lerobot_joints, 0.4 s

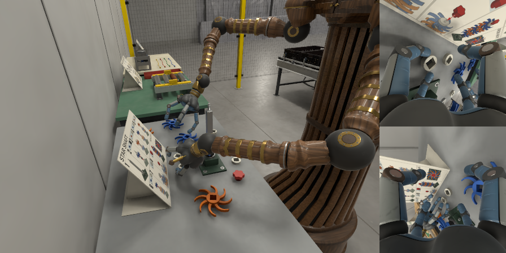R joints 51 97 -129 111 12 -24 -44, 766 -208 137, 64 36 -68, -77 39 -51, 127, tips 0 -68 179, 80 0 179, 0 79 179, -67 0 179. L joints 41 60 -98 83 84 -37 -168, 788 6 49, 30 -67 -68, 84 -15 52, 94, tips 0 62 179, 53 0 179, 0 -52 179, -63 0 179. Torso joints 327. Base. Camera 882 818 669, -16 -87 -48, -98 21 -6
{"right_j1.pos": 50.6, "right_j2.pos": 97.3, "right_j3.pos": -128.8, "right_j4.pos": 111.0, "right_j5.pos": 12.4, "right_j6.pos": -24.0, "right_j7.pos": -43.8, "right_grip.pos": 65, "right_thumb_x.pos": 0.0, "right_thumb_y.pos": -67.5, "right_thumb_z.pos": 179.1, "right_index_x.pos": 79.9, "right_index_y.pos": -0.1, "right_index_z.pos": 179.3, "right_middle_x.pos": 0.2, "right_middle_y.pos": 79.4, "right_middle_z.pos": 178.7, "right_ring_x.pos": -66.8, "right_ring_y.pos": 0.5, "right_ring_z.pos": 178.9, "left_j1.pos": 41.1, "left_j2.pos": 60.1, "left_j3.pos": -97.6, "left_j4.pos": 83.1, "left_j5.pos": 84.5, "left_j6.pos": -37.0, "left_j7.pos": -167.9, "left_grip.pos": 48, "left_thumb_x.pos": 0.0, "left_thumb_y.pos": 62.0, "left_thumb_z.pos": 178.8, "left_index_x.pos": 52.5, "left_index_y.pos": -0.3, "left_index_z.pos": 179.2, "left_middle_x.pos": -0.1, "left_middle_y.pos": -51.9, "left_middle_z.pos": 179.3, "left_ring_x.pos": -62.5, "left_ring_y.pos": 0.0, "left_ring_z.pos": 178.8, "t1.pos": 326.6, "forward.pos": 0.0, "left.pos": 0.0, "turn_left.pos": 0.0}

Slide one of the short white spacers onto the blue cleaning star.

{"right_j1.pos": 50.6, "right_j2.pos": 97.3, "right_j3.pos": -128.8, "right_j4.pos": 111.0, "right_j5.pos": 12.3, "right_j6.pos": -24.0, "right_j7.pos": -43.8, "right_grip.pos": 65, "right_thumb_x.pos": 0.0, "right_thumb_y.pos": -67.5, "right_thumb_z.pos": 179.1, "right_index_x.pos": 79.8, "right_index_y.pos": -0.1, "right_index_z.pos": 179.4, "right_middle_x.pos": 0.2, "right_middle_y.pos": 79.8, "right_middle_z.pos": 178.7, "right_ring_x.pos": -66.5, "right_ring_y.pos": 0.2, "right_ring_z.pos": 178.8, "left_j1.pos": 40.4, "left_j2.pos": 59.6, "left_j3.pos": -97.5, "left_j4.pos": 82.2, "left_j5.pos": 84.1, "left_j6.pos": -36.5, "left_j7.pos": -168.0, "left_grip.pos": 48, "left_thumb_x.pos": 0.0, "left_thumb_y.pos": 62.0, "left_thumb_z.pos": 178.7, "left_index_x.pos": 52.3, "left_index_y.pos": 0.1, "left_index_z.pos": 179.1, "left_middle_x.pos": -0.1, "left_middle_y.pos": -51.8, "left_middle_z.pos": 179.4, "left_ring_x.pos": -62.7, "left_ring_y.pos": 0.0, "left_ring_z.pos": 179.0, "t1.pos": 326.7, "forward.pos": 0.0, "left.pos": -0.1, "turn_left.pos": 0.0}
